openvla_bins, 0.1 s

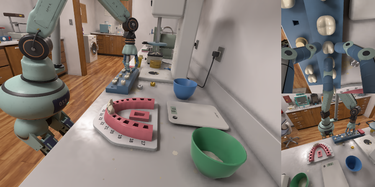R -68 -153 872, -4 93 36, 75 27 -61, 26, tips 0 -21 147, 18 11 147, -18 11 146. Base. Camera 326, 7 -90 -43

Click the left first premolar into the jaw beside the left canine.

127 131 129 128 128 128 47 128 128 128 128 128 128 128 128 128 128 128 128
